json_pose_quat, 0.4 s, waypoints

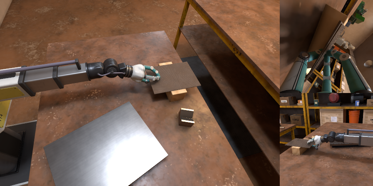R 912 -13 82, 92 -10 -37, 37 -4 93, 2, tips 0 -13 146, 5 5 146, -5 5 146. Camera 673 -483 677, 17 54 -82, 97 -24 4
{"arm": {"position": [0.912, -0.013, 0.082], "rotation": [0.417, 0.617, 0.551, 0.377], "gripper": 0.002, "thumb": [0.000, -0.013, 0.146], "index": [0.005, 0.005, 0.146], "middle": [-0.005, 0.005, 0.146]}}

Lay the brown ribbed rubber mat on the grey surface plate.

{"arm": {"position": [0.915, -0.015, 0.100], "rotation": [0.439, 0.601, 0.537, 0.398], "gripper": 0.023, "thumb": [0.000, 0.009, 0.133], "index": [-0.021, -0.012, 0.123], "middle": [0.020, -0.012, 0.123]}}
